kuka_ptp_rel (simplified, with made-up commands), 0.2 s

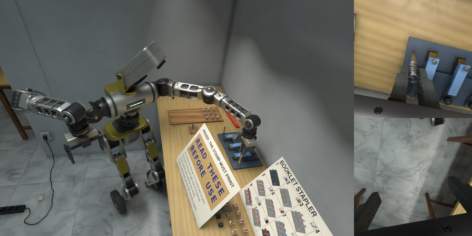R joints 3 124 20 111 130 -96 29, 318 -341 328, 0 0 -100, 0 100 0, 110. L joints 98 32 -108 35 105 -87 64, 601 371 136, 0 0 -100, -89 47 0, 15. Torso joints 367. Base. Camera 1002 -439 1009, -60 50 -63, 61 79 4

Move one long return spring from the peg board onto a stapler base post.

L: PTP_REL {A1 -0.43, A2 0.42, A3 0.10, A4 0.59, A5 -0.16, A6 0.54, A7 0.17}
L: GRIP(9.5)
